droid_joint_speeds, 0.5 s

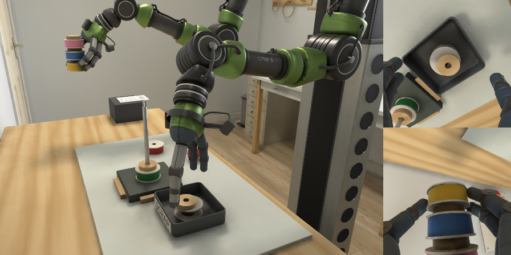R joints 7 18 96 -12 -59 -111, 728 -261 248, 58 35 -73, -52 86 0, 50, tips 0 -33 145, 12 34 147, -12 34 147. L joints 1 13 87 -29 -71 -132, 596 281 92, 0 0 -100, 69 73 0, 122, tips 0 70 146, 12 -68 147, -12 -69 147. Torso joints 752. Base. Camera 808 758 388, -39 -85 -34, -91 42 0

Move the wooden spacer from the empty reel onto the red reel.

[0.00, 0.00, 0.00, 0.00, 0.00, 0.00, 0.72, 0.000, 0.000, 0.000, 0.000, 0.000, 0.000, 0.000, 0.000, 0.000, 0.01, 0.02, -0.10, -0.01, 0.07, 0.03, 0.37, 0.000, -0.030, 0.000, 0.000, 0.034, 0.000, 0.000, 0.031, 0.000, 0.000, 0.000, 0.000, 0.000]
